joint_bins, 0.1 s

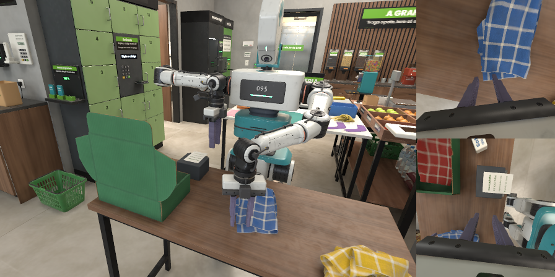R joints 103 42 -93 125 101 -89 -5, 348 -140 182, 0 0 -100, -100 5 0, 40. L joints 79 2 -86 41 80 -84 62, 601 64 34, 0 0 -100, -40 92 0, 40. Torso joints 403. Base. Camera 1186 205 558, -85 -38 -36, -42 91 2

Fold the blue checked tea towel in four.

128 128 128 128 128 128 128 79 126 127 128 126 127 130 129 79 128 128 128 128
